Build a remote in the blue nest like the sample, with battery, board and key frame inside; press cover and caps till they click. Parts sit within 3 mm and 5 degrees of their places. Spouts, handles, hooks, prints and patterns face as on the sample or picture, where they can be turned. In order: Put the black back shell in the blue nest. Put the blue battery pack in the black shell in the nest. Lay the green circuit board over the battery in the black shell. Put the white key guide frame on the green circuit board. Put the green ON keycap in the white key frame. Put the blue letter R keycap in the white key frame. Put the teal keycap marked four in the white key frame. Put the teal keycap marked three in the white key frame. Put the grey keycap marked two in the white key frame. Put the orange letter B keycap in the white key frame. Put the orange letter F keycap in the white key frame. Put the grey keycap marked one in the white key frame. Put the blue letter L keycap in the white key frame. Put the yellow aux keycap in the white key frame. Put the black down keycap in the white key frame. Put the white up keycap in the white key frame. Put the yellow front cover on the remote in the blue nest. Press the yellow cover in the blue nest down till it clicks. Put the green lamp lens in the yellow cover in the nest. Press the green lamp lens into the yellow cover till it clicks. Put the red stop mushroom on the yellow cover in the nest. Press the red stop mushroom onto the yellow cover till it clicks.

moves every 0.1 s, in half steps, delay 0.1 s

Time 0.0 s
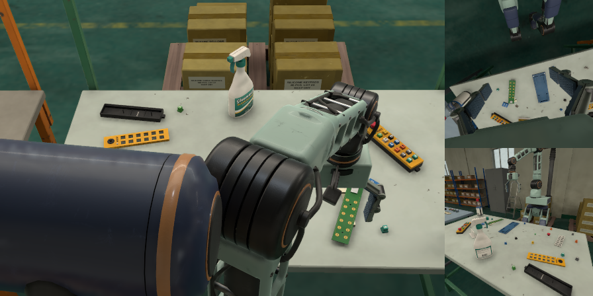C547 R542703389499600500400499505138e502595320

hold
B502502500
B508506500
B515511500
B523517501
B530523501
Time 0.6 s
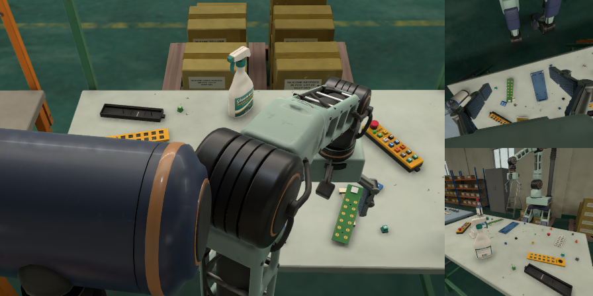C547 R539703393499600500400499505138e500595323

B536527501
B540531501
B543533501
B545535501
B546535501
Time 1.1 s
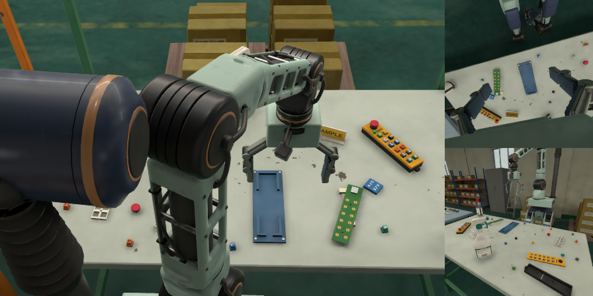C547 R523703415499600500400499504138e485595344

B546535501
B544534501
B541531501
B537528501
B532524501
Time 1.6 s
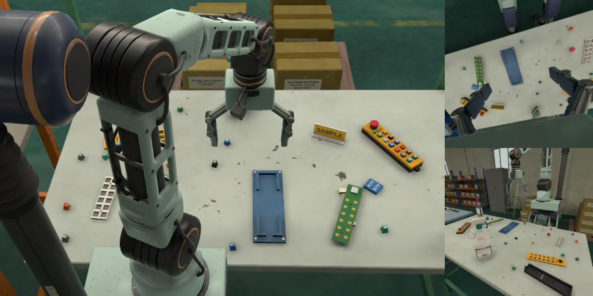C547 R505703441499600500400499504138e467595369

B525519501
B519515501
B511509500
hold
hold
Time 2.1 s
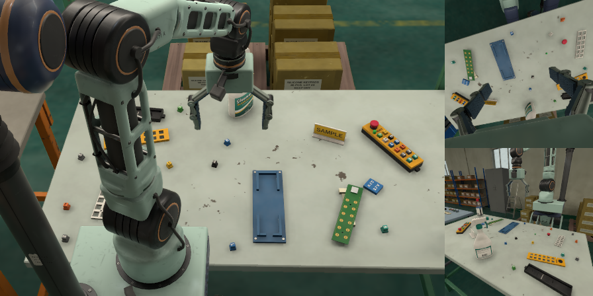C547 R497703452500600499400500504138e458595383

hold
hold
hold
R488506514500498500460
R474514530500496500460
R458522546500490500460
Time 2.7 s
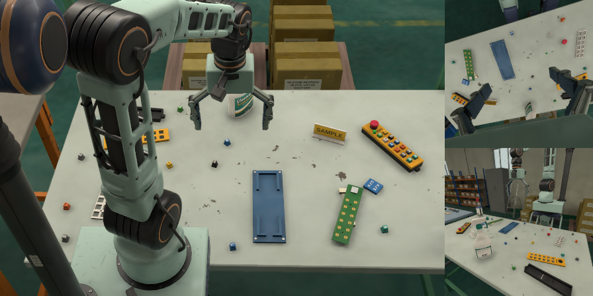C547 R497703452499600500400499504138e458595383

R448528560500484500460
R437534571500474500460
R432538578502464500460
R430538578502460502471
R432536576502462502500
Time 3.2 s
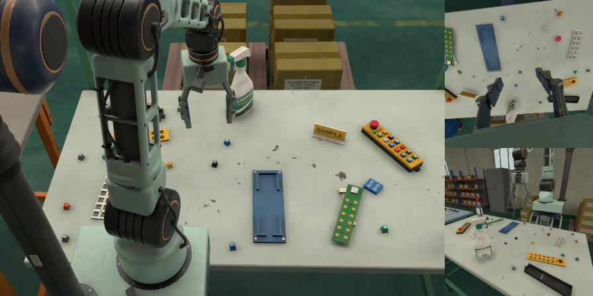C547 R482712469500600499401500483079e462597397

R430538578502462500500
R430538578502462500500
R430536578500462502500
R432536578502462502500
R430538578502462502500
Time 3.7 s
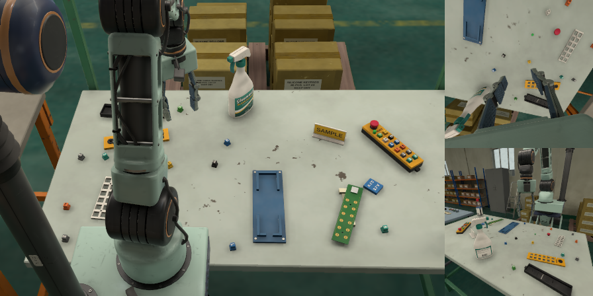C547 R463722490500600499414499450064e463603418

R432536576502462500500
R432536578502462500500
R432538578502462500500
R432538578502462502500
R430536578502462502500
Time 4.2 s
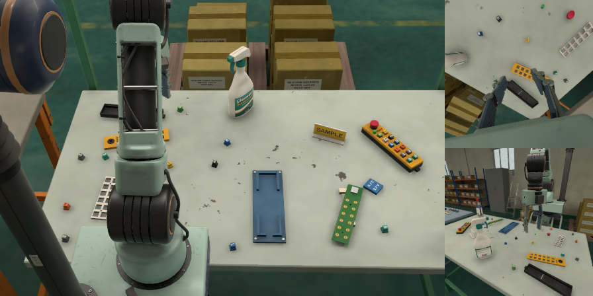C547 R444732512500600498437499422064e459616439

R434536578502462500500
R432538578502462500500
R436548576502464502500
R443558567502466502500
R460568548502474500500
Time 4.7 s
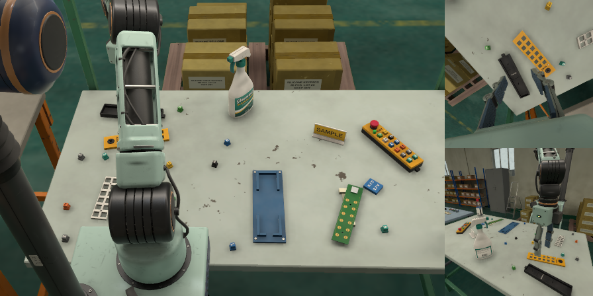C547 R426743533500600498469498405064e451637458

R478570527502484500500
R492558513504490501500
R499538504
R502522500502500500500
R502512500
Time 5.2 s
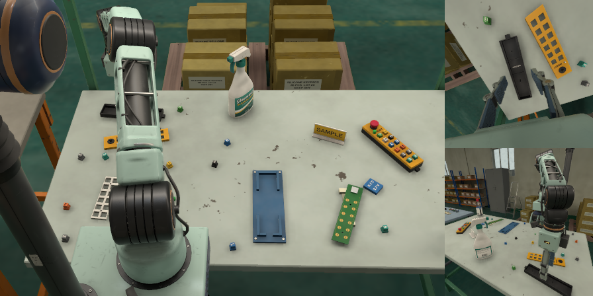C547 R419759540500600499484499401064e447653465

hold
hold
hold
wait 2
R499506504
R495512507
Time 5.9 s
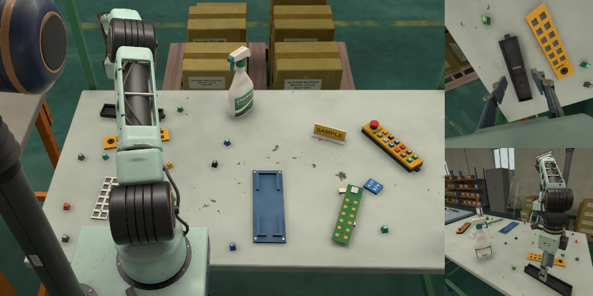C547 R420761540500600499483499401064e447653465

R497520505
R498522502
R500524500
R500526500
R500518500
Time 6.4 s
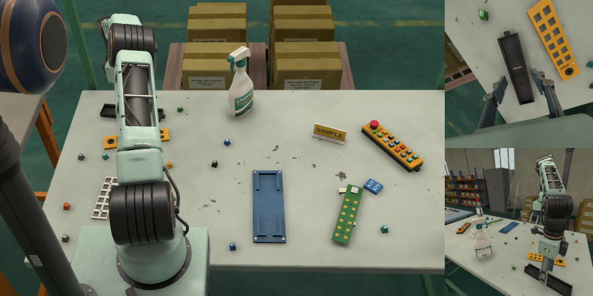C547 R419766541500600499483499401064e446657467

hold
hold
R500500500500500502479
hold
R502500500
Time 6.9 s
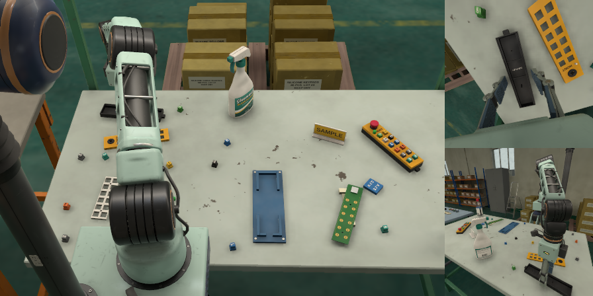C547 R419768541500600499483499401064e446659467

hold
R500500500
hold
R500500500500500500495
hold
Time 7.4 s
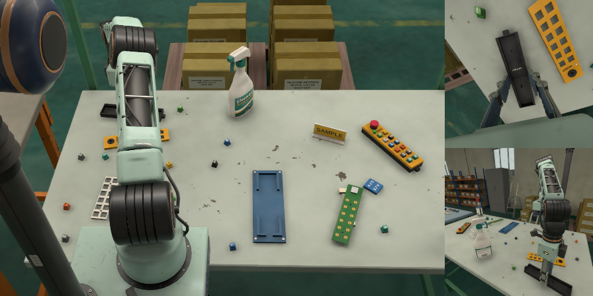C547 R419768541499600499483499401047e446658467

hold
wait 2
R500480500
R502458498
R511436490500506500500
R523430477500512500500
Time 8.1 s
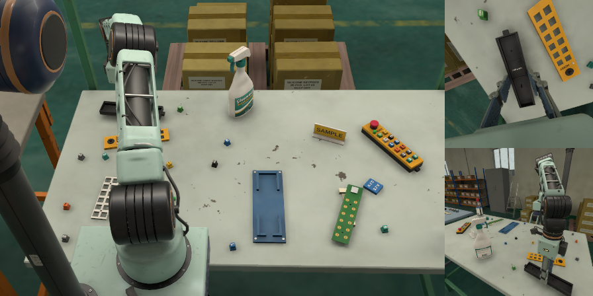C547 R419764541499600500483500401047e447655466

R547442457500520500500
R568466440498526498500
R579486430498532500500
R581496428498534500500
R581500428498534500500
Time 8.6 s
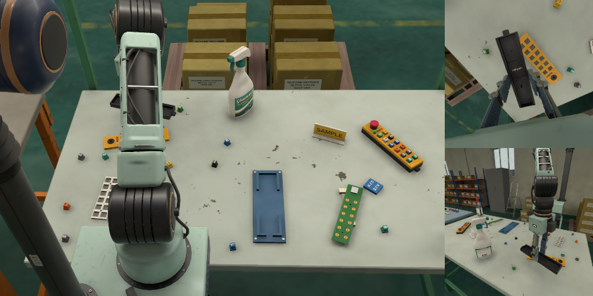C547 R433752528499600500463500407047e455635456

R579500428498534498500
R579498430498532498500
R579500428498534500500
R579500428498534500500
R581500428498534500500
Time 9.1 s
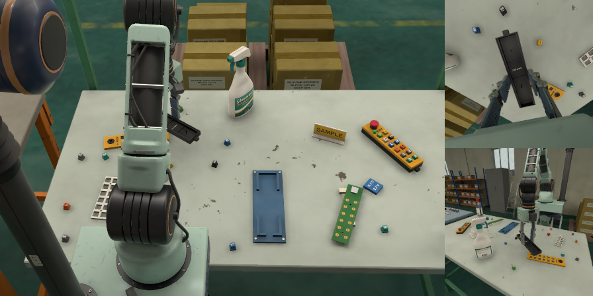C547 R455751508499600500436500423047e464621444

R581498428498532500500
R579500430498532498500
R581500428498534498500
R579500428498534500500
R579500430498534500500
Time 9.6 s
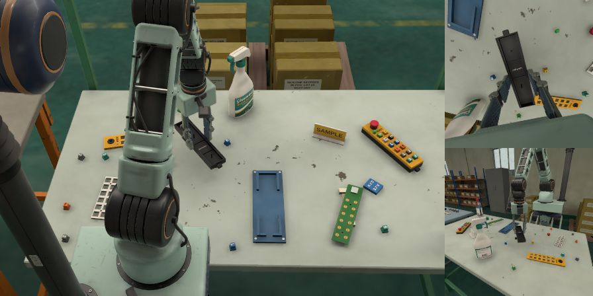C547 R477751489500600500415500448047e471613433

R581500430500534498500
R581500428500534498500
R581498426498534500500
R579498428498532500500
R581502428498532500500
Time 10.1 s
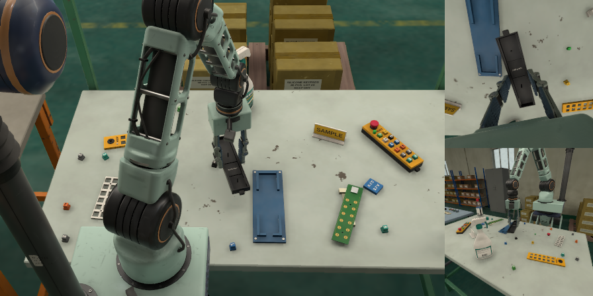C547 R498751469499600500403499478047e479609423

R579506430500530498500
R573512433500526498500
R558528450500516498500
R536544469498508500500
R516542486
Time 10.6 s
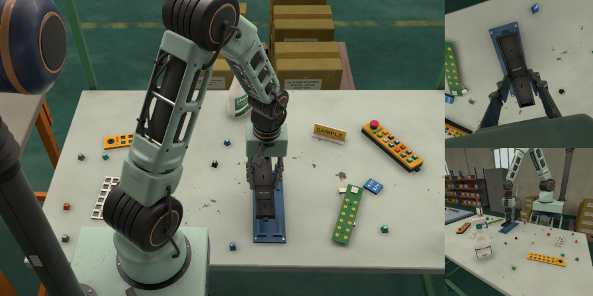C547 R518754451499600500400499503047e488609418

R505528495
R500516500
R498508502
hold
hold
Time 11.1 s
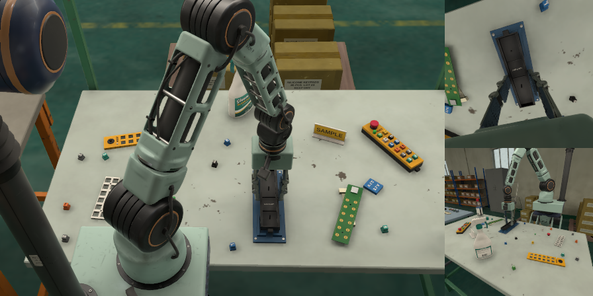C547 R520762449499600499400499504047e493613421

R500500500
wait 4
R500500500502502500500
R500500498
R500500498
R500502500
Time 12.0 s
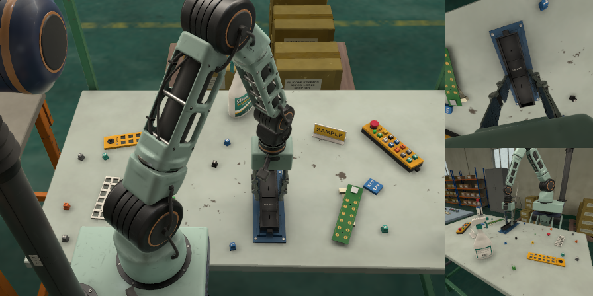C547 R520762449499600500400499505047e493613421

R500504500
R500506500
R500510500
R500514500
R500514500
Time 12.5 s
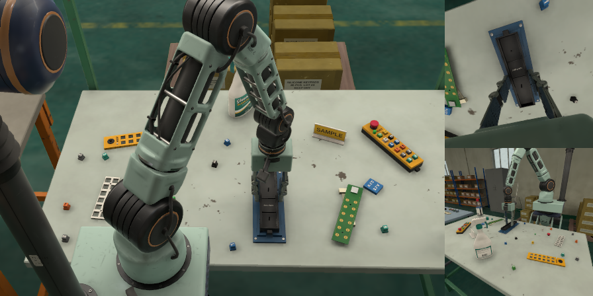C547 R520763449499600500400499505047e494614422

R500510500
R500506500
R500504500500500500510
R500502500500500500508
hold
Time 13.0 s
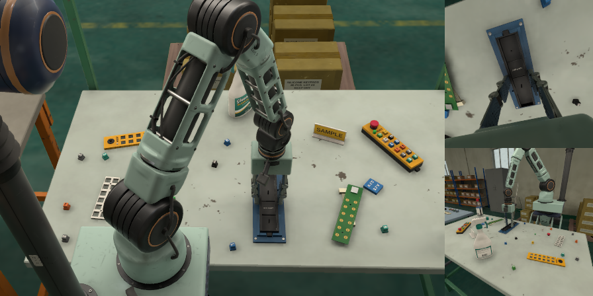C547 R520766449499600500400499505050e495615423

hold
hold
hold
R500480500
R506460501500502500503
R529450504500508500500
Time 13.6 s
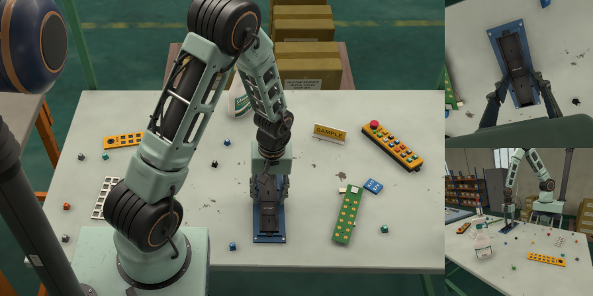C547 R520765449499600500400499505055e495615423

R558454508500514500500
R583472515500522500500
R595490517500528500500
R603500518498530500500
R606500520500530500500
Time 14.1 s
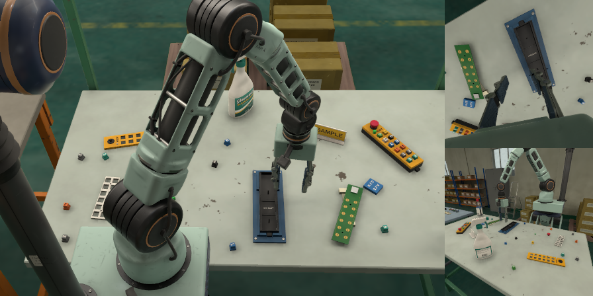C547 R537755452499600500402499521058e497614419

R603500518500528500500
R603500518500530498500
R603500518500530498500
R606500520500530498500
R603504518500530498500
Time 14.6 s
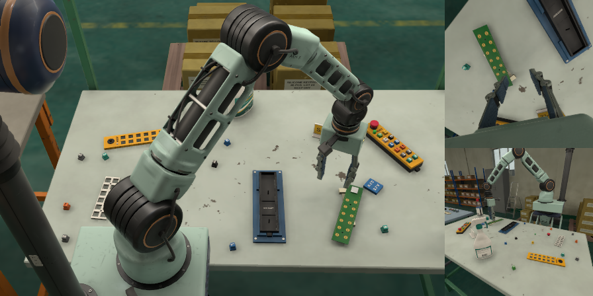C547 R565755457499600500412499547058e510626425

R601508516502528498500
R587522514502524498500
R566536511502518498500
R538540509502510498500
R517534504
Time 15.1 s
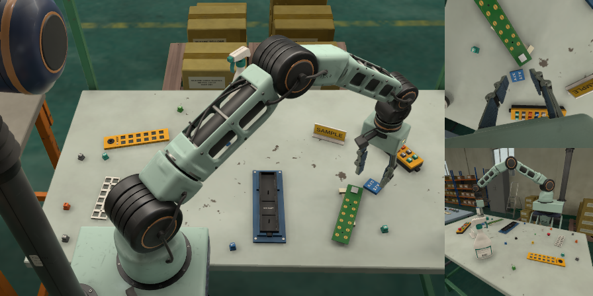C547 R590760461498600499426499567058e522645429

R504520501500502498500
R500512500
hold
hold
hold
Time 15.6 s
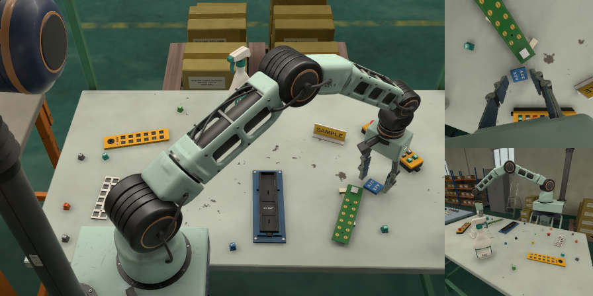C547 R592765461499600499427500569058e524649430

hold
hold
R500508502
R500516502502498500500
R500518502
R502514500
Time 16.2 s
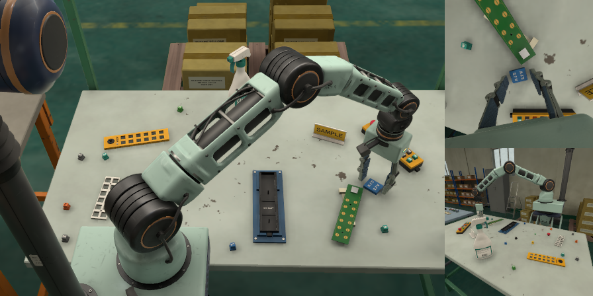C547 R592768462499600500427499568058e525650430

R500510500
hold
hold
R500500500500500500479
hold
